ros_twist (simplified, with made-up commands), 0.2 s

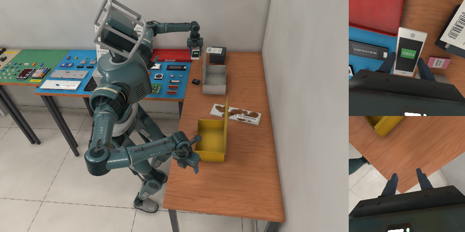R 428 -331 143, 13 11 -98, 94 -34 9, 50. L 258 669 98, 1 0 -100, 100 9 1, 59. Base. Camera 594 -955 1099, -23 68 -70, 97 24 -8

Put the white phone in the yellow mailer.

right_twist: {linear: {x: 0.000, y: 0.000, z: 0.000}, angular: {x: 0.00, y: 0.00, z: 0.00}}
right_gripper: {position: 0.050}
left_twist: {linear: {x: -0.014, y: -0.029, z: 0.045}, angular: {x: 0.00, y: 0.00, z: 0.00}}
left_gripper: {position: 0.055}
cmd_vel: {linear: {x: 0.000, y: 0.000}, angular: {z: 0.00}}
